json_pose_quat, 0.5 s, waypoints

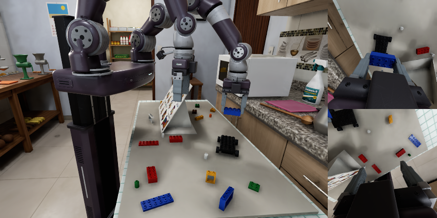R 342 -78 1099, 0 0 -100, 0 -100 0, 94. L 524 62 1017, 0 0 -100, -100 1 0, 63. Base. Camera 490 -665 1262, -32 88 -34, 94 35 1
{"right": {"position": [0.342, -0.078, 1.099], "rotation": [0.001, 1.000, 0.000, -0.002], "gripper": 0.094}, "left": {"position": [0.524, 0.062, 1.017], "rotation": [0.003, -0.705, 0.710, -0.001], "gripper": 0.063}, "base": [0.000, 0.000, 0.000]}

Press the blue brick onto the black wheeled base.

{"right": {"position": [0.341, -0.078, 1.099], "rotation": [0.000, 1.000, 0.000, -0.001]}, "left": {"position": [0.524, 0.064, 0.983], "gripper": 0.053}}
